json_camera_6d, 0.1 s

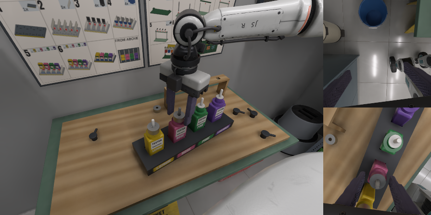R 56 26 484, 0 75 67, 72 47 -52, 59. L -400 385 181, 0 75 67, 85 -35 40, 128. Base. Head -32 42. Camera 506, 0 -75 -67
{"right": {"position": [0.056, 0.026, 0.484], "rotation": [0.699, -0.475, 0.535, 0.716, 0.467, -0.519], "gripper": 0.059}, "left": {"position": [-0.400, 0.385, 0.181], "rotation": [-0.530, -0.565, 0.632, 0.848, -0.354, 0.395], "gripper": 0.128}, "base": [0.000, 0.000, 0.000], "head": [-0.559, 0.729]}

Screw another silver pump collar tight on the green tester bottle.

{"right": {"position": [0.056, 0.023, 0.481], "rotation": [0.699, -0.475, 0.535, 0.716, 0.467, -0.520], "gripper": 0.059}, "left": {"position": [-0.400, 0.385, 0.181], "rotation": [-0.530, -0.565, 0.632, 0.848, -0.354, 0.395], "gripper": 0.128}, "base": [0.000, 0.000, 0.000], "head": [-0.558, 0.729]}
